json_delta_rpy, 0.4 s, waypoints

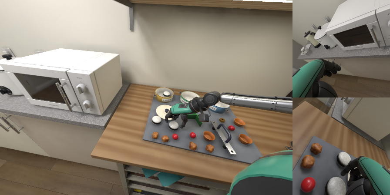R 415 -319 42, 0 0 -100, 74 68 0, 40, tips 15 9 125, 15 85 125, 6 44 74, -9 40 66, -22 39 59. L 418 331 313, 0 0 -100, -98 -17 0, 96, tips 15 12 123, 21 -106 124, 4 -106 125, -13 -107 122, -28 -104 102. Base. Camera 151 -34 460, 74 -32 -59, -36 -93 5

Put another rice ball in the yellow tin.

{"right": {"position": {"x": -0.1, "y": 0.0, "z": -10.4}, "rotation": {"roll": -0.1, "pitch": -0.1, "yaw": 0.0}, "grip": 0.43, "thumb": {"thumb_x": 0.1, "thumb_y": -0.5, "thumb_z": 0.0}, "index": {"index_x": 0.0, "index_y": 0.3, "index_z": 0.0}, "middle": {"middle_x": 0.0, "middle_y": 0.0, "middle_z": 0.1}, "ring": {"ring_x": 0.0, "ring_y": 0.0, "ring_z": 0.1}, "little": {"little_x": 0.1, "little_y": -0.1, "little_z": 0.0}}, "left": {"position": {"x": -0.3, "y": 0.2, "z": 0.1}, "rotation": {"roll": -0.1, "pitch": 0.0, "yaw": -0.1}}}
